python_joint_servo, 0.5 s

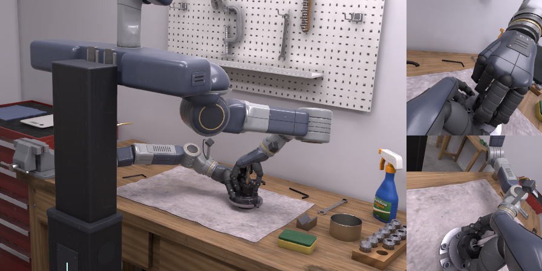R joints 34 81 -104 69 -55 70 91, 479 -105 71, 0 -1 -100, -40 92 0, 41, tips 9 17 124, 25 73 125, 6 73 125, -10 42 56, -22 41 51. L joints 26 33 -67 69 90 -42 0, 489 -94 42, -35 -79 -50, -92 40 0, 50, tips 15 0 125, 16 -86 126, 6 -45 63, -10 -43 56, -22 -42 51. Torso joints 681. Base. Camera -932 -956 677, 78 57 -26, 60 -80 4
right.servo_j([0.589, 1.421, -1.813, 1.207, -0.957, 1.213, 1.585])
right.gripper.move(0.041)
right.move_thumb(0.009, 0.017, 0.124)
right.move_index(0.025, 0.073, 0.125)
right.move_middle(0.006, 0.073, 0.125)
right.move_ring(-0.010, 0.042, 0.056)
right.move_little(-0.022, 0.041, 0.051)
left.servo_j([0.456, 0.576, -1.161, 1.209, 1.579, -0.732, 0.002])
left.gripper.move(0.050)
left.move_thumb(0.015, 0.000, 0.125)
left.move_index(0.016, -0.086, 0.126)
left.move_middle(0.006, -0.045, 0.063)
left.move_ring(-0.010, -0.043, 0.056)
left.move_little(-0.022, -0.042, 0.051)
torso.move(0.681)
base.move(0.000, 0.000, 0.000)

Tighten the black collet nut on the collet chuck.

right.servo_j([0.665, 1.437, -1.842, 1.320, -0.982, 1.048, 1.783])
right.gripper.move(0.026)
right.move_thumb(0.025, 0.059, 0.110)
right.move_index(0.021, 0.051, 0.119)
right.move_middle(0.006, 0.054, 0.118)
right.move_ring(-0.010, 0.043, 0.055)
right.move_little(-0.021, 0.041, 0.052)
left.servo_j([0.456, 0.570, -1.163, 1.210, 1.576, -0.726, 0.003])
left.gripper.move(0.036)
left.move_thumb(0.017, -0.043, 0.120)
left.move_index(0.019, -0.047, 0.118)
left.move_ring(-0.010, -0.043, 0.055)
left.move_little(-0.021, -0.042, 0.051)
